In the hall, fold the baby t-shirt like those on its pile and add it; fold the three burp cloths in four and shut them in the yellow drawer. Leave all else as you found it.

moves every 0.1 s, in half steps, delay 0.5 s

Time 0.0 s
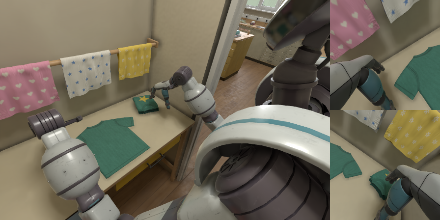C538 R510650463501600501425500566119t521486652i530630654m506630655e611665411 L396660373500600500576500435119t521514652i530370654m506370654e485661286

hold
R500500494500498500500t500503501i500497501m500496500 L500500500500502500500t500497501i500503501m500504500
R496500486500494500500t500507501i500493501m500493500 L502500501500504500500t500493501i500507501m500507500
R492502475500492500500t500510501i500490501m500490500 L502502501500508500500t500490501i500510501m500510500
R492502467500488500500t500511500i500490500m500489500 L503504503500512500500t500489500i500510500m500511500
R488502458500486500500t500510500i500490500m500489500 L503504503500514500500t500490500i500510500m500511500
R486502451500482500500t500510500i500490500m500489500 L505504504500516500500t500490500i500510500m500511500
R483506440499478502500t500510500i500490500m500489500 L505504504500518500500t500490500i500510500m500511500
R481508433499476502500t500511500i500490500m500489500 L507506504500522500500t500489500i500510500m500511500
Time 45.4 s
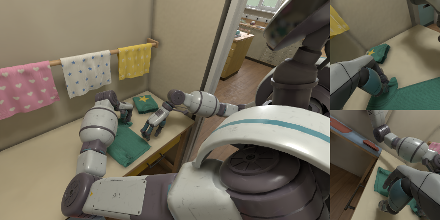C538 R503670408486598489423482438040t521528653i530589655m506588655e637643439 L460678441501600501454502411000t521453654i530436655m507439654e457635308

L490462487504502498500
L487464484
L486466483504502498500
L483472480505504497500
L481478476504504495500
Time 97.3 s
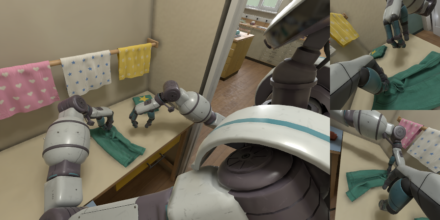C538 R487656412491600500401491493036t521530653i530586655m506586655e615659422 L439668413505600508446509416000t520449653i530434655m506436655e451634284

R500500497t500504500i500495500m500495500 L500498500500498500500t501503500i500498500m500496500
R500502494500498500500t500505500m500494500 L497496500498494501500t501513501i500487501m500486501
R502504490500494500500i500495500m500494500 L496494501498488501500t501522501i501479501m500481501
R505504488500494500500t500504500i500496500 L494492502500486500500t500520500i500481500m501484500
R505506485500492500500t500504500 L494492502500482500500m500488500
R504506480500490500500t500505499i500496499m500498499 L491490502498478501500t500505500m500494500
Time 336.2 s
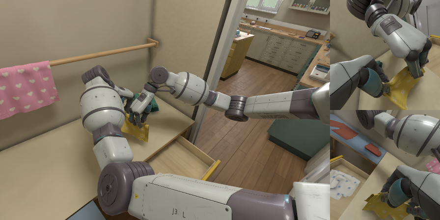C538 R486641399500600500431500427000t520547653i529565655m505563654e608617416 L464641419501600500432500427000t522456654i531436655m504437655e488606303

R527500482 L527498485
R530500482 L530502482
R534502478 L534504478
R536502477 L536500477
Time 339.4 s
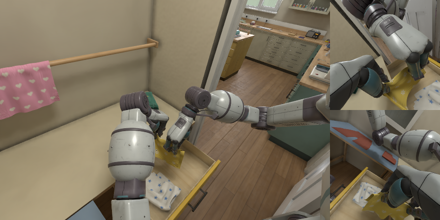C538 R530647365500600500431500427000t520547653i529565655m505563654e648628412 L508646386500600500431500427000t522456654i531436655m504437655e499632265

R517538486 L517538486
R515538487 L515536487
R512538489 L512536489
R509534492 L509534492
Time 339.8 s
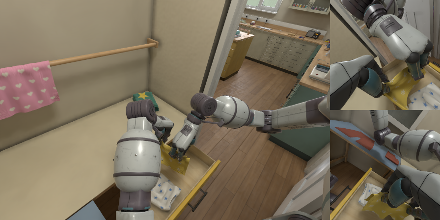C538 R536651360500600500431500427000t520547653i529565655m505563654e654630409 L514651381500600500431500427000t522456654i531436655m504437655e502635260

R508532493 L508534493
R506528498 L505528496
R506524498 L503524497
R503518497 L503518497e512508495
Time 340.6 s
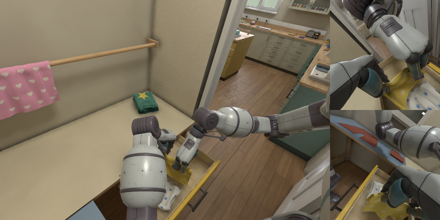C538 R541665356500600500431500427000t520547653i529565655m505563654e662632405 L519665377500600500431500427000t522456654i531436655m504437655e507639253

R500502500
R500504500 L500504503
R501508502 L501508502
R503512503 L503512503
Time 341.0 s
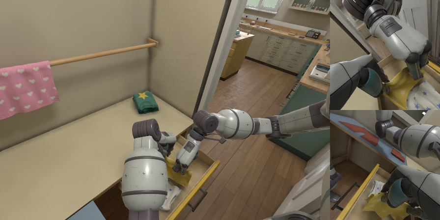C538 R541668356500600500431500427000t520547653i529565655m505563654e663633404 L519668376500600500431500427000t522456654i531436655m504437655e508640252

R504516505 L504514505
R505518506 L505516506
R508518509 L507518508
R511518512 L511518512
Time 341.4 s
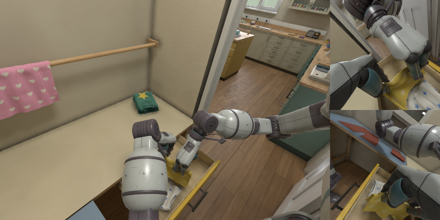C538 R541668356500600500431500427000t520547653i529565655m505563654e663633404 L519668377500600500431500427000t522456654i531436655m504437655e509640252

R513518515 L513518515
R519518518 L517518520
R523516523 L521518521
R524516524 L524516524
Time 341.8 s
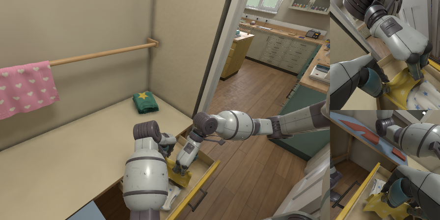C538 R542672357500600500431500427000t520547653i529565655m505563654e665633404 L520672378500600500431500427000t522456654i531436655m504437655e510641253

R524514527 L524514524
R524512527e531488502 L524512527
R525512526 L524512527
R527514524 L524512527
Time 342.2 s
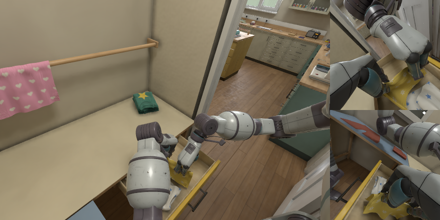C538 R545676360500600500431500427000t520547653i529565655m505563654e670631405 L523676381500600500431500427000t522456654i531436655m504437655e512642256

R525512526 L524514524
R522514526 L524514524
R522516526 L523516523
R524516524 L522516526
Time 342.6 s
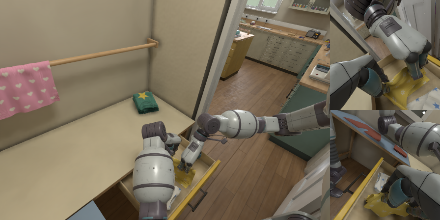C538 R550678366500600500431500427000t520547653i529565655m505563654e676628406 L528679387500600500431500427000t522456654i531436655m504437655e515643261

R522516526 L522518526
R523520523 L523520523
R521522521 L521522521
R521522521 L518522521
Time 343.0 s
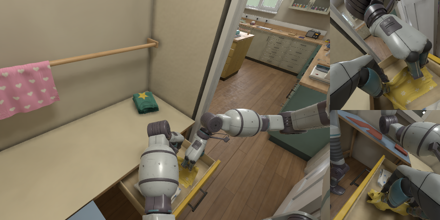C538 R555681371500600500432500427000t520547653i529565655m505563654e681624407 L533682392500600500431500427000t522456654i531436655m504437655e518644266

R518522521 L518522521e522510516
R518526521 L520524520
R520526520 L519528518
R518524521501502502500 L516524521
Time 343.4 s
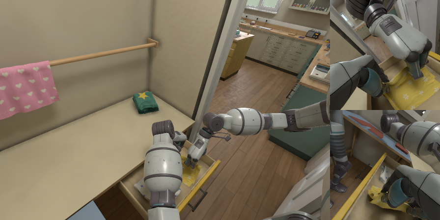C538 R560685376500600500432500427000t520547653i529565655m505563654e686621408 L538686397500600500431500428000t522456654i531436655m504437655e521645270

R519526518 L517524520
R516524515 L517524517
R516520515 L515522514
R513518515 L513518515
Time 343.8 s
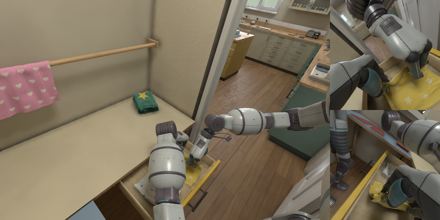C538 R564690381500600500432500427000t520547653i529565655m505563654e689619409 L542691401500600499431500427000t522456654i531436655m504437655e525647274

R512516514 L512516514
R509514511 L509512511
R509512508 L508512506
R508508506 L507510508
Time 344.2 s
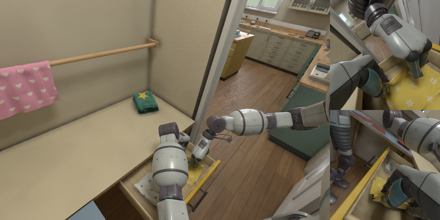C538 R568695384500600500431500428000t520547653i529565655m505563654e692618409 L546696405500600500431500428000t522456654i531436655m504437655e528647277

R505506506 L505506506
R503506503
L501502502
hold
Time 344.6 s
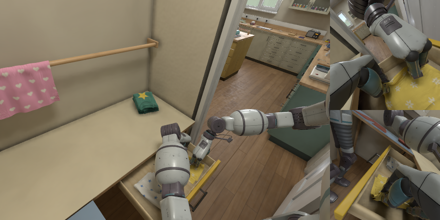C538 R570699387500600500431500428000t519547653i529565655m505563654e693617409 L548699407500600500431500427000t522456654i531436655m504437655e529647279

hold
R500502500t507538482 Li497528486
Rt506531487i499481491m502493496 Lt503465485i498521490m502508495
R501502502t503512495i500497497m501504499 L500500503t501485494i499501498m502496498
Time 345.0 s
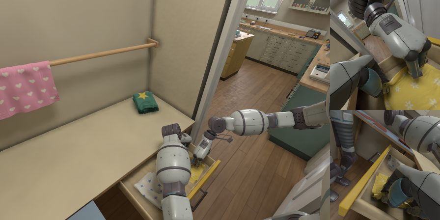C538 R571699388500600500431500428000t519547653i529565655m505563654e694616409 L549700408500600500431500428000t522456654i531436655m504437655e530647280

R503502503t503494500i502512501m501513501 L501500504t500503499i499486501m501487500
R503502503t504490501i504513500m500514501 L504500505t499508499i500486499m501486500
R503502503t503488501i503513500m500512501 L504500505t499511501i500487499m500487501
R503498503t500493501i501505500m500505500 L508496506t499507500i500495499m500486501
R503494503t500498500m500501500 L509492508500500500500t500502500i500499500m500486502
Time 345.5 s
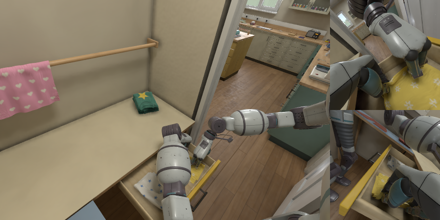C538 R571699388500600500431500427000t518547653i526566654m506565654e694616409 L549700409500600500431500427000t522455654i530435655m505435654e530647280

R504490505i499499500 L512486511i500502500m500486502
R504488505t500501500 L513480512t500499500m499485503
R503484503i500499500 L515474514m499484503
R503482503 L516470512m499482504
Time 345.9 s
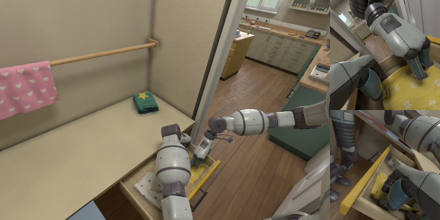C538 R572700389500600500431500427022t522537653i531580654m506579654e695616409 L549701408500600500432500427018t521463653i530420654m506428652e530648280

R503478503 L516464512m499481504
R503474500 L512470508
R500468497 L507470505
R497466497 L503466500
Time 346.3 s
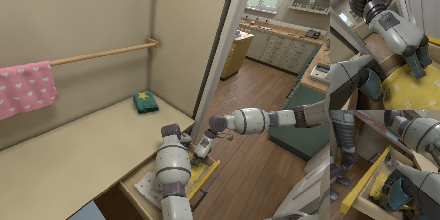C538 R572697389500600500431500427021t522537653i530579654m506579654e695614410 L549699408500600500432500427017t521462653i530422654m506427652e530648280

R495472497500500503500 L499470496500502500500m500494502
R493480495498500504500 L496478493503500500500m500499501
R496490495 L496488495m500509499
R497496497 Lm500511498
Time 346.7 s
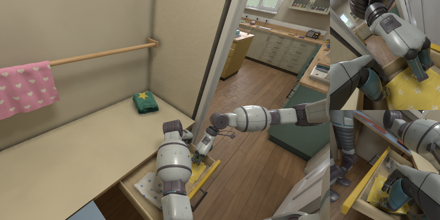C538 R572691389500600500431500428021t522537653i530578655m506579654e696612411 L550692410500600501432501427022t521462653i530422654m506416655e529647281

Lm500509498
L500500500
L497498497
R491496492500500506500 L489494488504500499500
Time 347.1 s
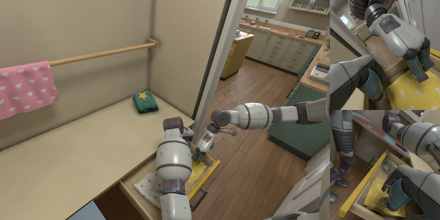C538 R571687388498600500431498428020t522537653i530578655m506579654e697611412 L550687409500600502432502427024t521462653i530422654m505412656e528647280

R481490485498500513500 L480490477509500498500
R470488478498500515500 L472490468511500498500e475498450
R465490475498502515500 L466490464511500498500
R459494472499502514500 L460492460511500498500
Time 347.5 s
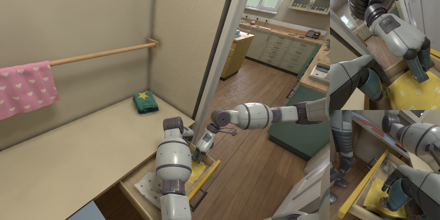C538 R571687388498600500431498428020t522537653i530578655m506579654e697611412 L549687409500600502432502427020t521462653i530422654m505421654e527647280

R458498470498500513500 L460496458511500498500
R457496472498500515500 L462498459511500498500
R458498473498502515500 L460498460511500498500
R458502473498502515500 L460500460511498498500
